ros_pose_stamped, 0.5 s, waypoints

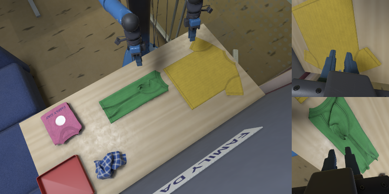R 354 -182 206, 38 -1 -93, 87 -34 36, 22. L 324 153 206, 37 0 -93, -90 26 -36, 22. Base. Camera 774 -316 993, -27 11 -96, 39 92 0
right_pose: {position: {x: 0.3544, y: -0.1822, z: 0.2060}, orientation: {x: 0.803, y: 0.564, z: 0.156, w: 0.113}}
right_gripper: {position: 0.0217}
left_pose: {position: {x: 0.3244, y: 0.1530, z: 0.2056}, orientation: {x: -0.596, y: 0.780, z: -0.115, w: 0.149}}
left_gripper: {position: 0.0216}
base: {forward: 0.0000, left: 0.0000, turn_left: 0.000}

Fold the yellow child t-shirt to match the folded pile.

right_pose: {position: {x: 0.3536, y: -0.1838, z: 0.2051}, orientation: {x: 0.803, y: 0.564, z: 0.156, w: 0.114}}
left_pose: {position: {x: 0.3233, y: 0.1509, z: 0.2059}, orientation: {x: -0.596, y: 0.780, z: -0.114, w: 0.150}}
base: {forward: 0.0029, left: 0.0268, turn_left: 0.145}
